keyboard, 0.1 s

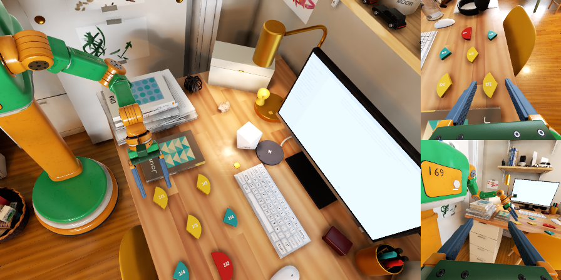R -477 612 179, 72 11 69, 69 -1 -72, 80. L -69 758 278, 31 73 -61, -90 2 -43, 65. Camera 812, 10 85 51, 99 -12 0

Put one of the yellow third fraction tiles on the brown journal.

L> d4 f8 s2 e1
